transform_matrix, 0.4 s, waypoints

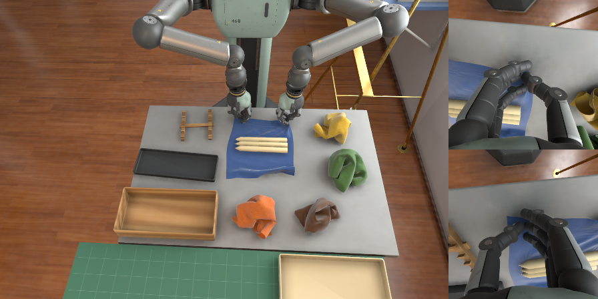R 416 -28 801, -1 8 -100, 2 100 8, 0, tips 0 -7 145, 23 5 146, 0 8 148, -23 5 147. L 428 155 804, 0 -6 -100, 1 100 -6, 0, tips 0 6 144, 23 4 143, 0 -11 148, -23 2 144. Base. Camera 1269 -16 1870, -54 -6 -84, -5 100 -4
right matrix: -1.000 0.015 -0.009 0.416 0.015 0.996 0.084 -0.028 0.010 0.084 -0.996 0.801; gripper: 0.000; thumb: 0.000 -0.007 0.145; index: 0.023 0.005 0.146; middle: 0.000 0.008 0.148; ring: -0.023 0.005 0.147
left matrix: -1.000 0.014 0.003 0.428 0.014 0.998 -0.065 0.155 -0.004 -0.065 -0.998 0.804; gripper: 0.000; thumb: 0.000 0.006 0.144; index: 0.023 0.004 0.143; middle: 0.000 -0.011 0.148; ring: -0.023 0.002 0.144
base: 0.000 0.000 0.000

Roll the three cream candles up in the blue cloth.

right matrix: -1.000 0.016 -0.011 0.417 0.015 0.995 0.095 -0.029 0.012 0.095 -0.995 0.800; gripper: 0.009; thumb: 0.000 -0.016 0.145; index: 0.023 0.014 0.147; middle: 0.000 0.014 0.147; ring: -0.023 0.014 0.147
left matrix: -1.000 0.014 0.003 0.429 0.014 0.998 -0.065 0.155 -0.004 -0.064 -0.998 0.808; thumb: 0.000 -0.008 0.137; middle: 0.000 0.002 0.143; ring: -0.023 0.004 0.143
